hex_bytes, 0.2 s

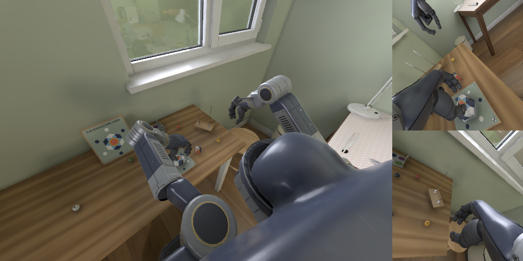R 183 405 461, 0 100 0, -30 0 95, 23, tips 15 28 125, 24 66 125, 7 66 125, -10 40 66, -21 39 59. L -66 504 326, 2 100 1, -80 2 -60, 36, tips 15 -21 124, 24 -71 125, 6 -72 125, -10 -40 66, -21 -39 59. Base. Camera 1328, 0 72 69, 100 0 0

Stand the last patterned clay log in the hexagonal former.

800800800800800800C188008008008008008008008008008008008008008008007E56E37617E97F489EA177FF7FC7F1800800800800800800800800800800800800800800800
